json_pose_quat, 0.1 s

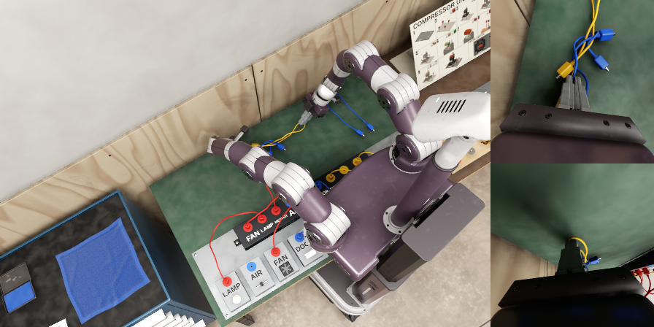R 480 -117 18, 13 56 -82, -98 21 0, 0. L 523 124 20, -8 -53 -84, -99 14 1, 3. Base. Camera -119 465 1554, 37 -17 -91, -64 -76 -12
{"right": {"position": [0.480, -0.117, 0.018], "rotation": [0.238, -0.599, 0.741, 0.189], "gripper": 0.000}, "left": {"position": [0.523, 0.124, 0.020], "rotation": [0.213, 0.630, -0.725, 0.181], "gripper": 0.003}, "base": [0.000, 0.000, 0.000]}

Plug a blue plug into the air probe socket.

{"right": {"position": [0.480, -0.117, 0.017], "rotation": [0.237, -0.599, 0.741, 0.188], "gripper": 0.003}, "left": {"rotation": [0.212, 0.630, -0.725, 0.181], "gripper": 0.000}}
